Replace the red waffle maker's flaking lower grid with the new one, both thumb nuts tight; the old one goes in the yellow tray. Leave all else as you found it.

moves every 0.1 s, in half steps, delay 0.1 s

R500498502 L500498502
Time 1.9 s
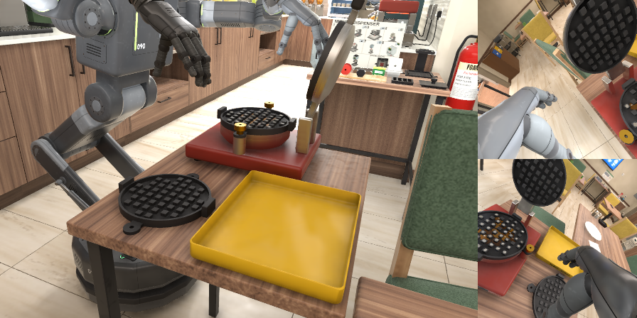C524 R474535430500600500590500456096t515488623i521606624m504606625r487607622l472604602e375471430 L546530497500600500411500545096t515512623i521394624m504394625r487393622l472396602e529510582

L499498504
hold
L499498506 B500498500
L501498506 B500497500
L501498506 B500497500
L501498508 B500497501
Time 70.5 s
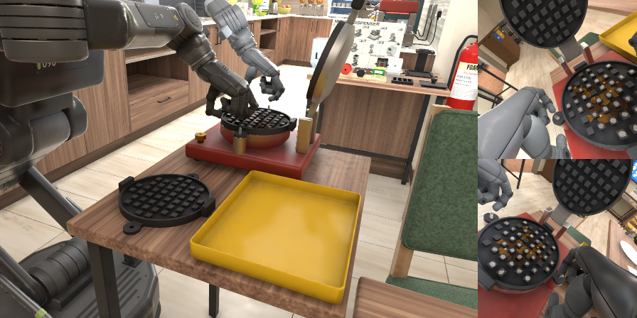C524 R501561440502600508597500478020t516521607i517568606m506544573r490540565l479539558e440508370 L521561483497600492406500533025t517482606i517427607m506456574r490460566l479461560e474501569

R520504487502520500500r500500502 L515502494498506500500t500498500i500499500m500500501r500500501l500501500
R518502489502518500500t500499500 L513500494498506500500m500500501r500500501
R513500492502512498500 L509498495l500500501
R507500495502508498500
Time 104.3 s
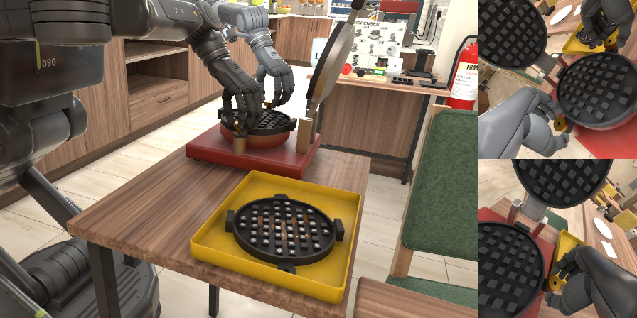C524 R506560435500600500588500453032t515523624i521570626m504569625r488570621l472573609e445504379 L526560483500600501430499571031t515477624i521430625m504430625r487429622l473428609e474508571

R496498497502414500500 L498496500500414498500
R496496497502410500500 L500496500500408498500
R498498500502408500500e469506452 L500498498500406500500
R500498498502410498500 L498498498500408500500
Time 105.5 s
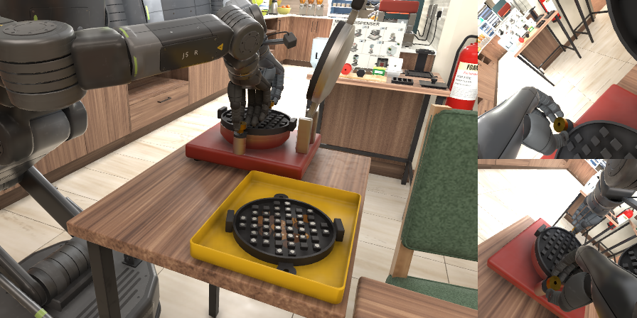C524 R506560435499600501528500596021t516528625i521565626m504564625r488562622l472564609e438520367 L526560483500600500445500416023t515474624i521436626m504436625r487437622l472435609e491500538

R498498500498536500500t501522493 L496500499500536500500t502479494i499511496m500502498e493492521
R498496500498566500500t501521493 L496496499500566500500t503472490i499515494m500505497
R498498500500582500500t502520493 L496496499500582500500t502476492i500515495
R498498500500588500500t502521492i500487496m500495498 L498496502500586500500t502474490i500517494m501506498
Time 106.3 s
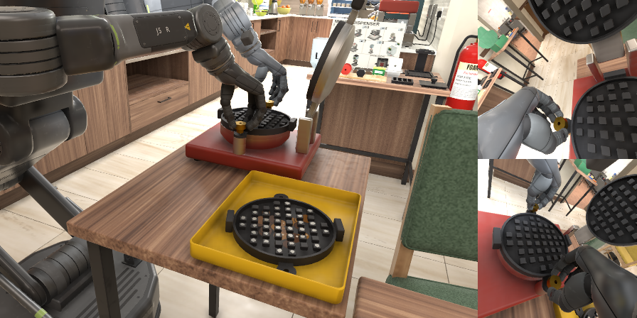C524 R505560435500600500593500536018t515531624i522565625m504564624r488560621l472562609e435515362 L526560483499600501400500494018t516470624i520436626m504437625r487441622l472440609e483499556

R500498498500598500500 L498498502498600500500t500475490i500518493m500507497e455516564
R500498498498592500500 L498498502498592500500t500478492i500516494m500506497
R501498496498588500500e537490569 L498498500500586500500t499481494i500515495m500505498
R499498496498584500500 L500498500500582500500t500482494i499515495
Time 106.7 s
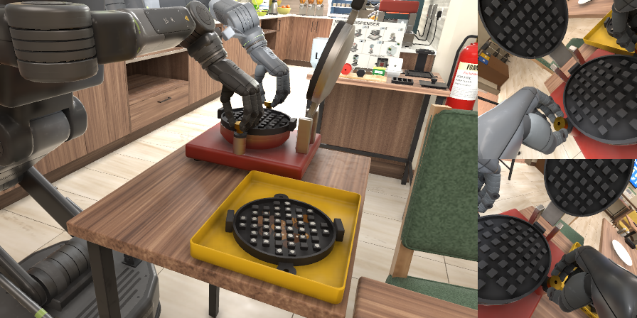C524 R506560436500600501595500468018t515531624i521564625m504564624r488560621l472562609e442513372 L526560483500600501420499559018t516470624i522436626m504437625r487442622l472441609e475503568

R499498496500582502500e529492570 L500498500498580500500t500481494
R499498496500580502500e527480571 L500498500498580500500
R499498496498584502500e524476577 L500498500500584500500e519530483
R499498496498588502500e521480580 L500498500500586500500e527544470
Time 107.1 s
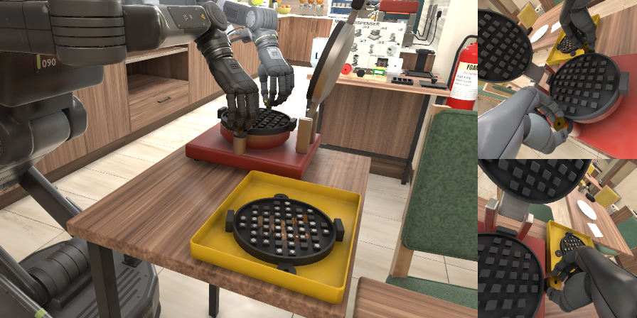C524 R506560436501600501561500421018t515531624i521564625m504563624r488560621l472562609e448511386 L526560483500600501466499594018t515470624i522436626m504437625r487442622l472441609e474505569

R497498495500580502500t502514496i499492498m500497499 L500498500498580502500t500490497i499508498m500503499
R497498495500564502500t501500500i500501500m500499500e509492558 L500498500498566500500t500500499i500501500m500501500
R495498495500542502500t500499500m500501500r500501500l500501500 L498498498500544500500t500501500i500499500m500499500r500499500l500499500
R494498497500520502500t500499500i500502500m500502500r500502500l500502500e502490523 Lt499501500i500499500m500498500r500498500l500498500
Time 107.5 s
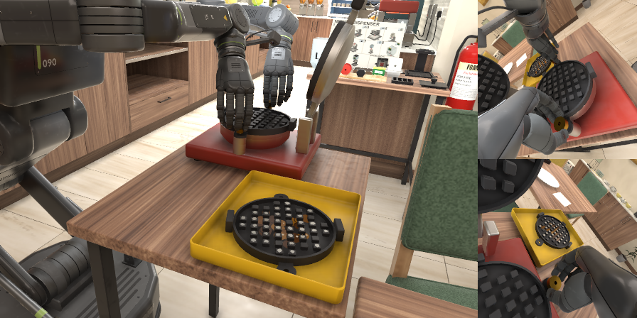C524 R506560435501600500513500401021t515528624i521565625m504564624r488560621l472562609e451509399 L526560483501600500518500598021t516472624i522435626m503437625r487442622l472441609e480511563

Rt500500499i500502500m500503500r500503500l500503500 L498498500t499501500i500498500m500497500r500497500l500497500
Rt500499499i500503500m500503500r500504500l500504500 Lt499502500i500497500m500497500r500496500l500496500
Rt500496500i500503500m500504501r500508500l500509500 Lt499504500i500495499m500495500r500491500l500491500
Rr500507500 Li500497499r500491500l500491500
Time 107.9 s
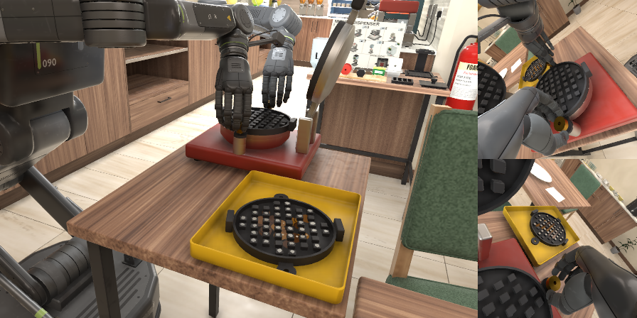C524 R506560435500600500508500400026t515526624i521568625m504567624r488564621l472566609e452507402 L526560483500600500522500598026t515474624i522432626m503434625r487438622l472436609e481511561

Lt500502500l500493500
R498498500500490500500 L498496500500490500500
R498498500500472500500t500501500 L498496500500472500500
R498496498500450500500t500501500 L498498500500450498500
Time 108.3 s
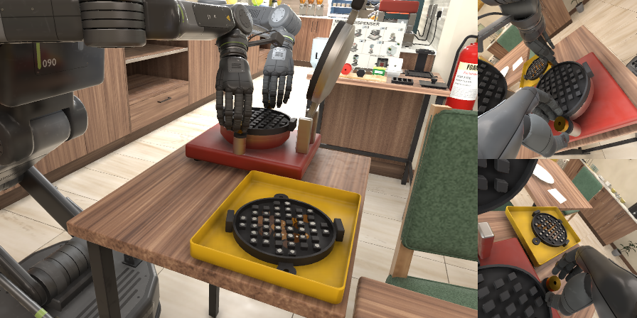C524 R506560435500600500513500401031t515523624i521569625m504569625r488570622l472573609e451507401 L526560483500600500517500599031t515477624i522430625m503430625r487430622l472428609e481511562

R496496497502428500500 L496498499500428498500
R496498499502416498500e483480432 L496498497500416500500
R496498499500416498500 L496496497498414500500
R498496498500418500500 L496496497500418500500
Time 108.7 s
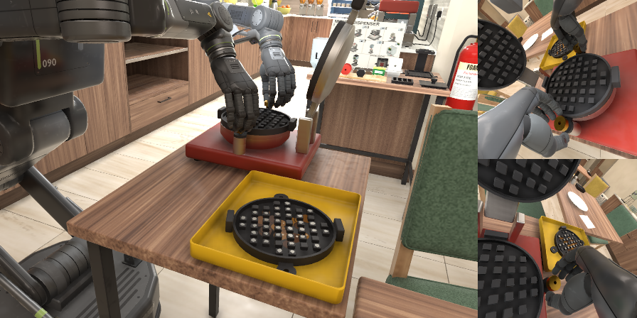C524 R506560435500600500562500421030t515524624i521569625m504569625r488570622l472573609e449504390 L526560483500600501465499594032t515477624i522430625m503430625r487430622l472428609e475510569

R498498498502418500500e472496433 L496498499500418500500
R498498498502416500500 L498498498500414500500
R498498500502416498500 L498496498500414500500
R498498500502412498500e467508440 L500496498500410500500
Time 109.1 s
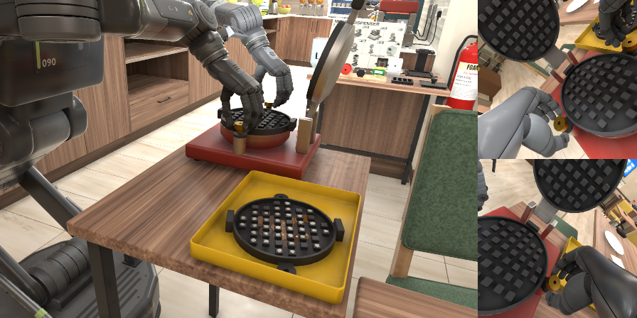C524 R506560435499600500596500471030t515524624i521569625m504569625r488570622l472573609e443502375 L526560483500600500418499557032t515477624i522430625m503430625r487430622l472428609e474508570

R498498500500408500500 L500498500500406498500
R498496498500408500500e471502457 L498498500500406498500
R498498498502412500500 L498498500502412500500
R498496498504418499500 L498498500502418502500
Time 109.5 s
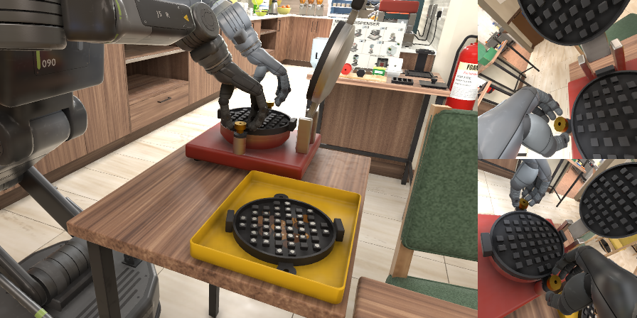C524 R506560435500600499593501537030t515524624i521569625m504569625r488570622l472573609e436504364 L526560483500600499400500493032t515477624i522430625m503430625r487430622l472428609e481507561

R498498500502422500500t500504500i500496500m500496500r500496500l500496500 L498498500502420502500t500497500i499503500m501503500r500505500l500504500e538494427
R500498500502422500500t500505500i500495500m500495500r500495500l500495500 L498498500502418500500t500496500i499504500m501504500r500506500l500505500
R500498500502418500500i500495500m500495500r500495500l501495500e519564523 L496498499502418500500i500504500m500504500r500506500l500505500e528480426
R498498500502422498500t500504500i500495500m500495500r500495500l501495500e523572534 L496498497502424502500t500497500i500504500m500504500r500504500l500505500e521464431
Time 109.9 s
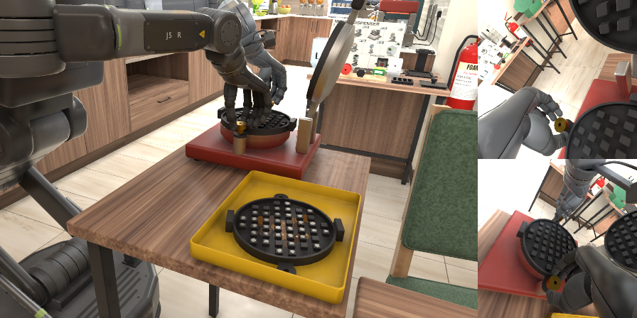C524 R506560435499600500558500582023t515527624i521566626m504565625r488566622l472569609e435510362 L526560483500600499421500439026t515474624i521433625m504433625r487435622l472432609e489506547

R496498499500436498500t500509497i499494498m500499499r500495500l500494500 L498496500502436502500t500502500i500504500m500504500e514462441
R496498499500466500500t501520493i499489496m500497498e514524525 L496498499502464500500t500498500i500501500m501500500r500503500l500504500
R498498500498506500500t502529488i499484494m501494497 L496496499500506500500t501486497i500506498m500502499
R498498500498542500500 L496498499500544500500t502483495i500508497m500503498e489490529
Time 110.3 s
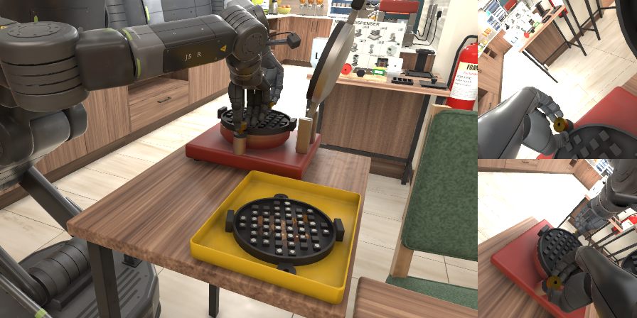C524 R506560435499600500526500597019t516530624i521565625m504563624r488561622l472562609e439521368 L526560483500600500447500415023t515473624i521435625m505436625r487439622l472437609e492500536

R498496500498568500500i499483494m501492497r500499500l500499500 L496496501500568500500t501487497i499507498
R498496500500580498500 L498496502500580500500t500485495i499509497m500504498
R498498500500584498500 L498498502500584500500t500482494i499511496m500505498
R500498500500586500500e497480493 L498496502500584500500t500479492i500513495
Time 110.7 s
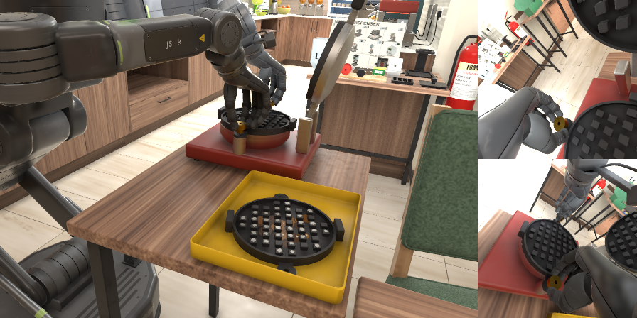C524 R506560435500600500568500573018t515531623i522565625m504564625r488560622l472561609e435517362 L526560483499600500413499451019t517470624i521435625m504437624r487440622l472438609e488499545

R500498498500586500500 L500496502500586500500t500476491i499515495m500506498e462506571
R500498498500592500500 L500496500500592500500t500475491i499516495
R500498498500596500500 L500496500500596498500t500474490i499518495m501508498r500501500l501501500
R500498498500596500500 L500496502498596498500m501509497r500502500l501502500
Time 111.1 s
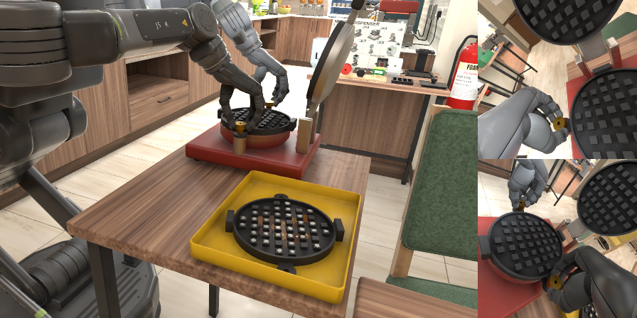C524 R506560435500600500599500517018t515531623i522564625m504563625r488560622l472561609e436513363 L526560483499600501401499513018t517469624i521435625m503437624r487440622l472438609e481501560

R500498498498590500500 L500498502498590500500
R501498496498588502500e536490567 L500498500500586500500e477508529
R499498496500584502500 L500498500500582500500
R499498496500580500500 L500496500498580500500t499475490i499517494m501508497
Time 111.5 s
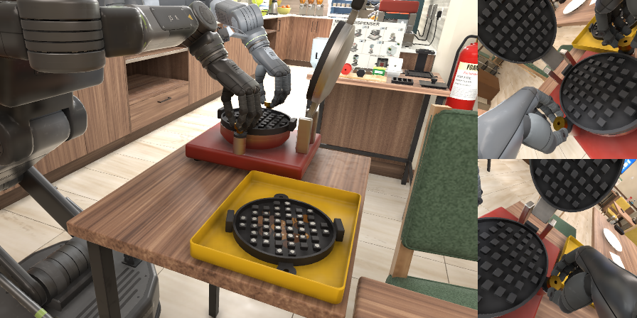C524 R506560436500600501589500454018t515531623i521564625m504563625r488560622l472561609e444511375 L526560483500600501429499571018t516469624i521436626m504437625r487442622l473440609e474504570

R499498496498580502500e527496573 L500496500498580500500
R499498496498584502500e524482579 L500498498498584500500t499477491i499516494e519526483
R497498495500588502500e521478580 L500496498500588500500e529542470
R497498495500580502500t502514496i499492498m500496499e515484571 L500496498498580500500t499488497i499508498m500504499
